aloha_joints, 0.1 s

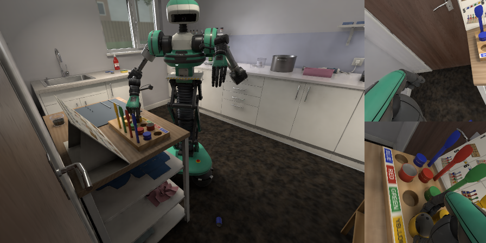R joints 16 38 -28 105 28 -62 19, 491 -191 905, 2 0 -100, 97 26 2, 38, tips 16 19 124, 24 72 126, 6 72 125, -10 43 56, -22 42 51. L joints 19 40 0 132 39 -104 27, 419 267 1128, 0 0 -100, -100 0 0, 96, tips 15 12 123, 21 -106 124, 4 -106 125, -13 -107 122, -28 -104 102. Torso joints 376. Base. Camera 1315 304 1347, -86 -22 -46, -23 97 -3
[0.331, 0.704, 0.006, 2.310, 0.688, -1.817, 0.465, 1.00, 0.015, 0.012, 0.123, 0.021, -0.106, 0.124, 0.004, -0.106, 0.125, -0.013, -0.107, 0.122, -0.028, -0.104, 0.102, 0.278, 0.655, -0.495, 1.829, 0.497, -1.082, 0.328, 0.39, 0.016, 0.019, 0.124, 0.024, 0.072, 0.126, 0.006, 0.072, 0.125, -0.010, 0.043, 0.056, -0.022, 0.042, 0.051, 0.376, 0.000, 0.000, 0.000]

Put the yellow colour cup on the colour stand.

[0.332, 0.704, 0.006, 2.310, 0.688, -1.817, 0.465, 1.00, 0.015, 0.012, 0.123, 0.021, -0.106, 0.124, 0.004, -0.106, 0.125, -0.013, -0.107, 0.122, -0.028, -0.104, 0.102, 0.277, 0.655, -0.496, 1.828, 0.496, -1.080, 0.328, 0.24, 0.016, 0.022, 0.123, 0.024, 0.071, 0.125, 0.006, 0.070, 0.125, -0.011, 0.042, 0.056, -0.021, 0.042, 0.051, 0.376, 0.000, 0.000, 0.000]
